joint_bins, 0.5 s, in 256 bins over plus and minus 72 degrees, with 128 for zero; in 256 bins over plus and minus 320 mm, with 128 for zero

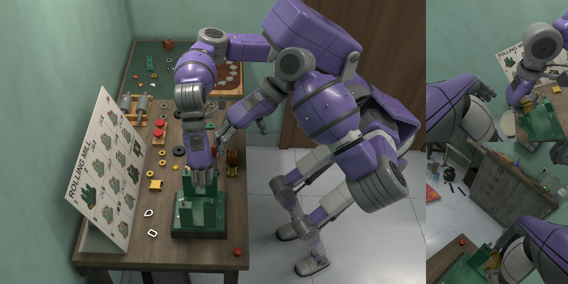R joints 135 14 -87 78 109 -63 -15, 538 113 231, -1 0 -100, 20 98 -1, 28, tips 15 26 124, 21 69 125, 4 69 124, -13 68 122. L joints 156 48 -72 111 92 -104 63, 459 159 400, 0 0 -100, -100 0 0, 96, tips 15 12 123, 21 -106 124, 4 -106 125, -13 -107 122. Torso joints 313. Base. Camera 739 738 1095, -23 -63 -74, -94 35 -1

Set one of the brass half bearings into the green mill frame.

127 116 120 116 123 137 137 35 128 128 128 128 128 128 128 128 128 128 128 128 129 128 129 127 129 127 127 255 128 128 128 128 128 128 128 128 128 128 128 128 126 128 128 128
